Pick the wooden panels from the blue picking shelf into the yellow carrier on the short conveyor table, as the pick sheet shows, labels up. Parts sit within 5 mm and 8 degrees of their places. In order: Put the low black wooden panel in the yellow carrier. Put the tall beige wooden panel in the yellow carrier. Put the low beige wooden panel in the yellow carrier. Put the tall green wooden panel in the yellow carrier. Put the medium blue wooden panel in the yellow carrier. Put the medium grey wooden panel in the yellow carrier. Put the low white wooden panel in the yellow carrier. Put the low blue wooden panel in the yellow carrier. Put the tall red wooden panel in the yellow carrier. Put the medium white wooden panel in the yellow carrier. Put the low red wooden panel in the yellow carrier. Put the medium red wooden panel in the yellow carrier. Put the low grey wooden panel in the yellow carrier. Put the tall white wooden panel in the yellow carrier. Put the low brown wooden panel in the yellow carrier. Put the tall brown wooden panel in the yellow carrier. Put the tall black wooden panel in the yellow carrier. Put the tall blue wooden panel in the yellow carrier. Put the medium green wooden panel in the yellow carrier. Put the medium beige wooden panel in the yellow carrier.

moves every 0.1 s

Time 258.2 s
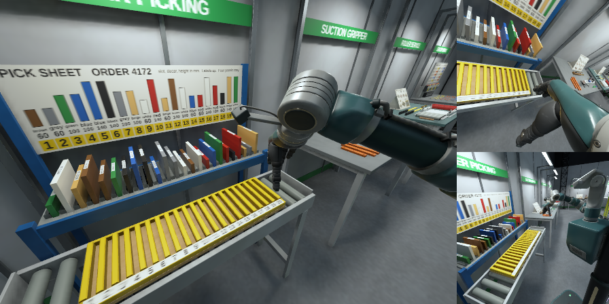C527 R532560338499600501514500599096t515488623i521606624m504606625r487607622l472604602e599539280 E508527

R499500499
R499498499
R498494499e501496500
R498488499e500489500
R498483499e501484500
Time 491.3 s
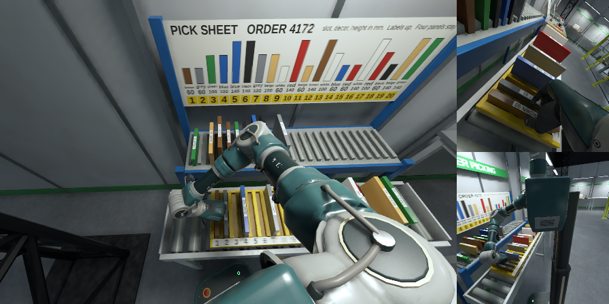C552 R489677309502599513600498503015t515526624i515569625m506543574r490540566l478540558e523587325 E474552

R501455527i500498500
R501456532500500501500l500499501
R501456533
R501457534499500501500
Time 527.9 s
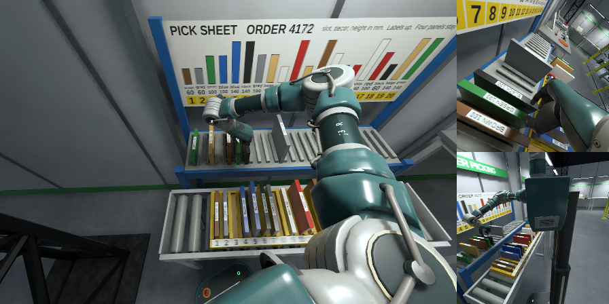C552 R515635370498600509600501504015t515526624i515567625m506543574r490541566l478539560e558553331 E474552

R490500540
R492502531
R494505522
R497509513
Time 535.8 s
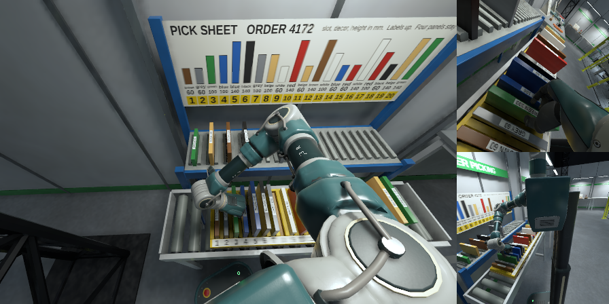C552 R508669310500600505600500503015t515526625i515570625m507542572r490540565l478540558e542577330 E474552

R489462527502500500500
R485464537m499501501l501500501
R483466540502500501500
R483467541l501499501
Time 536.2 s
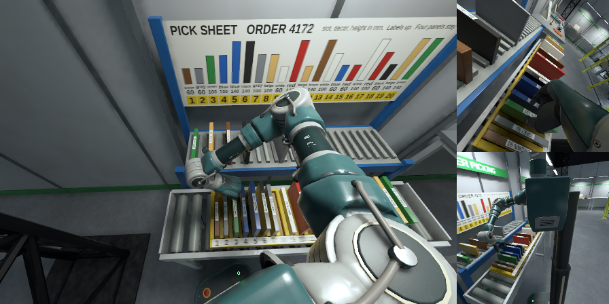C552 R503655323499600507600500503014t515526625i515568625m506543574r490540566l479540559e544567332 E474552

R483467542502499501500
R483467542502499500500e494475503
R483468542502499500500
R482471544502500500500
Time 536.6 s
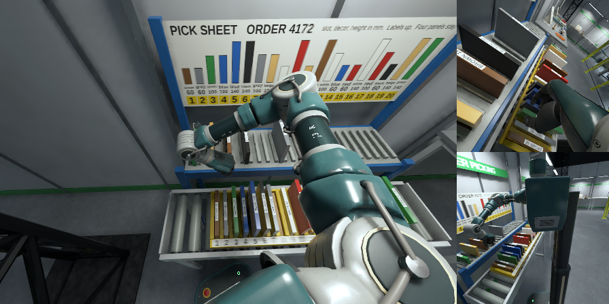C552 R496641341498600509600501504014t515526625i515568625m506543574r490540566l479539560e542557333 E474552

R481476546502500501500
R481485549
R480493550
R481499548
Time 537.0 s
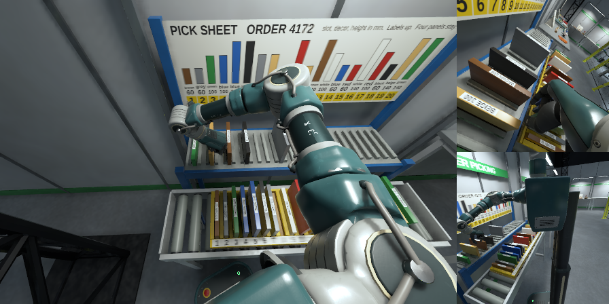C552 R488635361498599510600502504014t515526625i515568625m506543574r490540566l479539560e535554334 E474552

R481500545
R484501538
R487501531
R491504523
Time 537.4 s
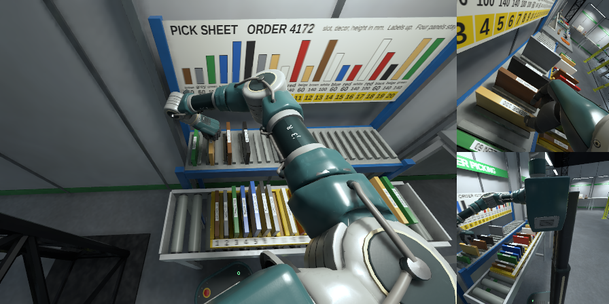C552 R482635377498599510600502504014t515526625i515568625m506543574r490540566l479539560e524557332 E474552

R494506516
R496510508
R498513502
R499515498
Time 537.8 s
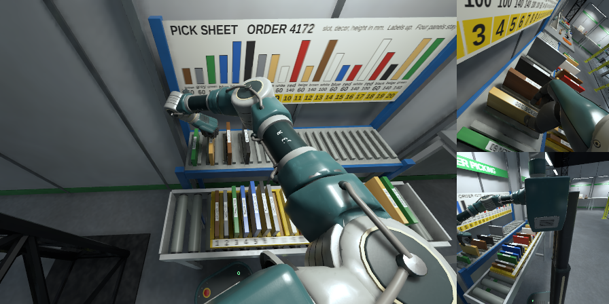C552 R480639382498599510600502504014t515526625i515568625m506543574r490540566l479539560e518561331 E474552

R500513498
R500511498
R500507498
hold
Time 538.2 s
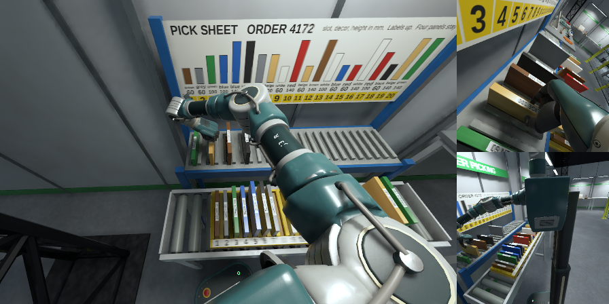C552 R480644382498599510600502504014t515526625i515568625m506543574r490540566l479539560e517564330 E474552

R500500498
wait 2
Rt500506500i500496500
hold
Rt500506500i500496500
